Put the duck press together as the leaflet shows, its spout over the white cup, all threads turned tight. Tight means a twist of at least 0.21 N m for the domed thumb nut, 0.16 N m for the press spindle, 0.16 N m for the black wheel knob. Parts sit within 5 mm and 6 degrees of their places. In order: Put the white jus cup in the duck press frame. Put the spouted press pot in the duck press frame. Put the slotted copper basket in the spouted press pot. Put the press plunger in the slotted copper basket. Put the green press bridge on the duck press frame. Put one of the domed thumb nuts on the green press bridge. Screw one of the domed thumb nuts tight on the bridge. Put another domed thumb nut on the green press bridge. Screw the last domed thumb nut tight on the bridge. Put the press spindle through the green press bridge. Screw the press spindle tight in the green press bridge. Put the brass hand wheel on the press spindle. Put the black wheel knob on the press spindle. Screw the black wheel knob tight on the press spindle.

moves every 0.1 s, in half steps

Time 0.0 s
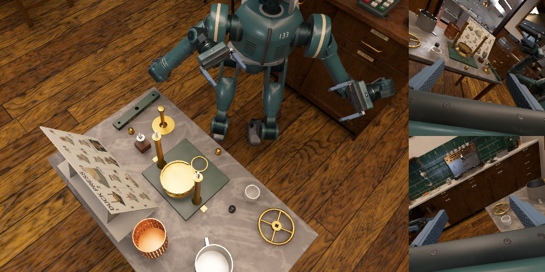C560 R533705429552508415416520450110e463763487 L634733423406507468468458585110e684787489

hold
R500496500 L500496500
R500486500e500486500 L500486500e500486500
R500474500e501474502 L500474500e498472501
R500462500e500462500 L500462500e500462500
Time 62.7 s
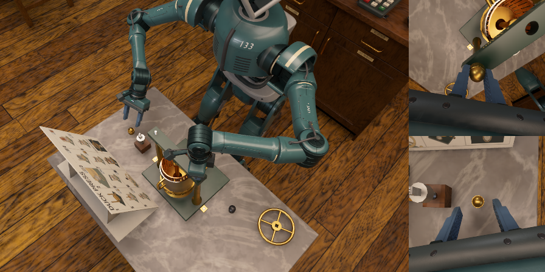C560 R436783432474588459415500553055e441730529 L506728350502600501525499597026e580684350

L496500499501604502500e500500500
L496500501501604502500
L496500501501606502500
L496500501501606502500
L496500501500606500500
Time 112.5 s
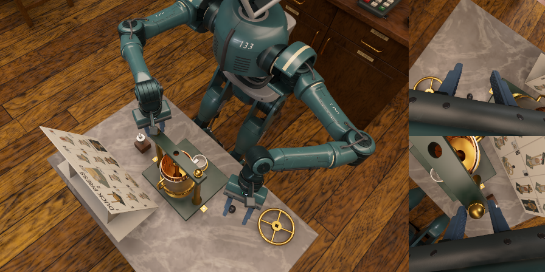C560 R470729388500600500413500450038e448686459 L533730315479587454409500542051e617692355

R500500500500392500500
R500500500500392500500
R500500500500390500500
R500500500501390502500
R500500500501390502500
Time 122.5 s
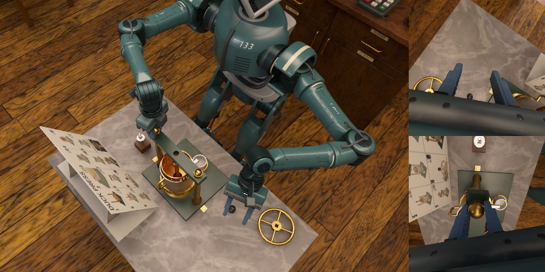C560 R470730388500600500555500583026e448686459 L533730315479586454409500542051e617692355

R498500499500540500500
hold
hold
hold
R498500499500478500512
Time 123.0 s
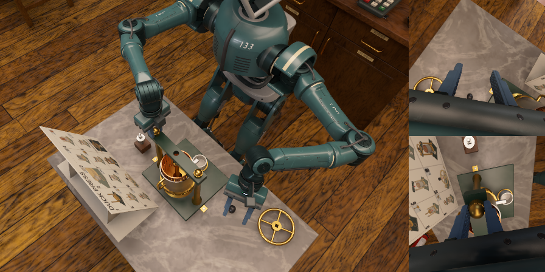C560 R470730388500600500569500572026e448686459 L533730315479586454409500542051e617692355

R498500499500452500500
R500500500500426500500
R502500501500408500500
R502500499498400501500
R500500500498398501500
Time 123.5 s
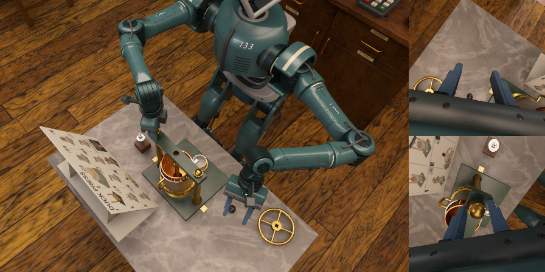C560 R470730388500600500505500600038e448686459 L533730315479586454409500542051e617692355

R498500501501398502500
R500500500501398502500
R502500499500398500500
R500500500500398500500
R500500500500398500500
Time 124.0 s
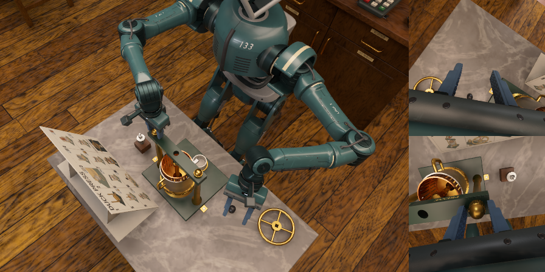C560 R470730388500600500426500567038e448687459 L533730315479587454409500542051e617692355

R500500500500398500500
R500500500498398501500
R500500500498398501500
R500502500501398502500
R500502500501398502500
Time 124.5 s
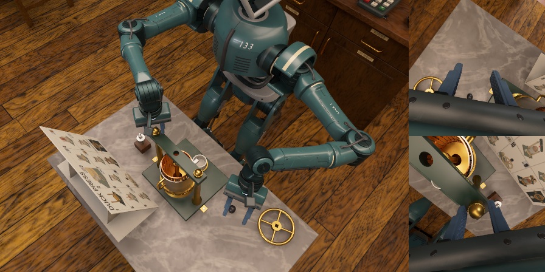C560 R470730388500600500406500467038e448687459 L533730315479586454409500542051e617692355

R500500500500398500500
R500500500500400500500
R500500500500400500500
R500500500500398500500
R500500500500398500500
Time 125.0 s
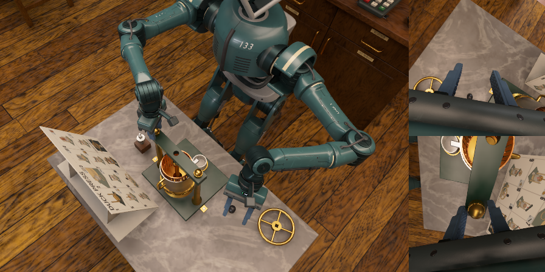C560 R470730388500600500474500403038e448687459 L533730315479587454409500542051e617692355

R500500500500398500500
R500500500500398500500
R500500500499398502500
R500500500499398502500
R500500500500404500500
